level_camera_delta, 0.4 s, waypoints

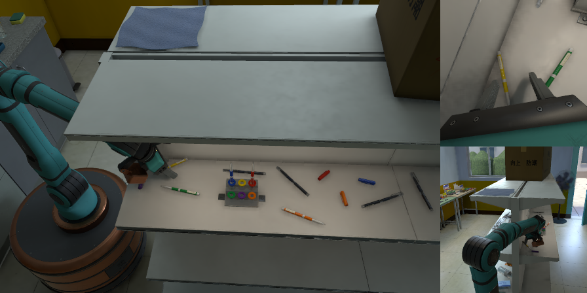R -209 892 710, 40 89 22, 49 0 -87, 64. Base. Camera 923, -3 74 67, 100 4 0

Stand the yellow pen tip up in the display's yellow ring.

R501515500500500500500
